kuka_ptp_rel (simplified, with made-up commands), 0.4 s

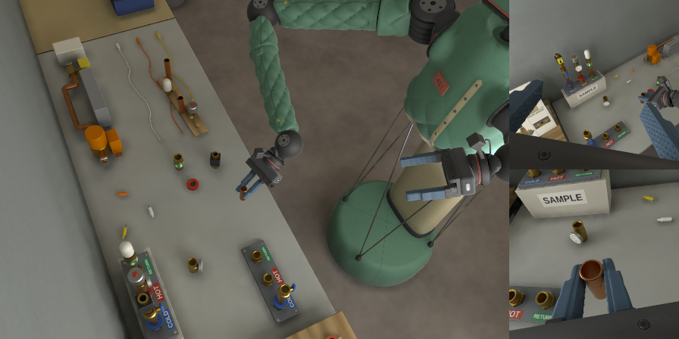R joints 73 43 -95 119 14 -64 -97, 789 -66 204, 82 20 -54, 24 -97 0, 21. L joints 4 109 24 144 -108 37 33, 568 260 660, 83 -42 -38, -55 -75 -37, 110. Torso joints 778. Base. Camera 1135 555 1523, -27 -44 -86, -90 43 6

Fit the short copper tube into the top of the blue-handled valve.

R: PTP_REL {A1 1.11, A2 -9.27, A3 0.91, A4 -3.71, A5 2.17, A6 -3.17, A7 -1.19}
R: GRIP(0.4)
L: PTP_REL {A1 -0.04, A2 0.14, A3 0.13, A4 0.06, A5 -0.05, A6 0.01, A7 0.20}
